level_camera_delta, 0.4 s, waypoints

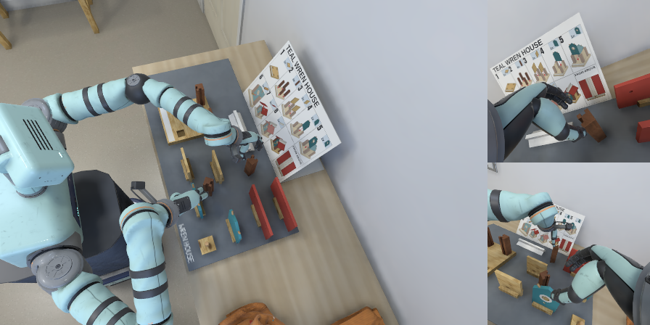R -83 767 219, -11 89 44, 97 0 26, 48, tips 13 9 104, 18 70 105, 4 70 105. L 103 884 398, 17 96 -21, -77 0 -64, 48, tips 12 -9 105, 18 -70 105, 3 -70 105. Base. Camera 1044, 8 92 38, 100 -9 0

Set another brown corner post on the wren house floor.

R499500501500500500499t500500500i500500500m500500499 L504504492501499500501t500500500i500500500m500500500 B500500500
